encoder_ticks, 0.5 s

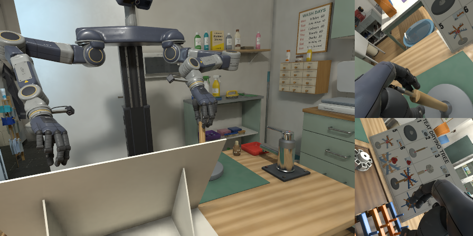R joints 68 95 -128 91 26 1 49, 545 -333 166, 34 -9 -94, 78 59 22, 46, tips 15 17 124, 24 77 125, 6 77 125, -10 40 66, -21 39 60. L joints 46 79 -100 108 41 -73 78, 503 158 200, -1 -1 -100, -99 -12 1, 29, tips 14 -25 124, 24 -69 126, 6 -69 125, -10 -40 66, -21 -39 59. Torso joints 712. Base. Camera 1178 -178 402, -92 32 -23, 34 94 -5
2821,3124,591,3084,2339,2058,2603,46,15,17,124,24,77,125,6,77,125,-10,40,66,-21,39,60,2575,2946,912,3273,2513,1218,2930,29,14,-25,124,24,-69,126,6,-69,125,-10,-40,66,-21,-39,59,712,0,0,2048

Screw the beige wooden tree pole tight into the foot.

2822,3124,592,3086,2338,2057,2602,46,15,16,124,24,77,125,6,77,125,-10,40,66,-21,39,60,2323,2930,975,3074,2607,802,3498,29,14,-24,124,24,-69,126,6,-68,125,-10,-40,66,-22,-39,59,712,0,0,2048
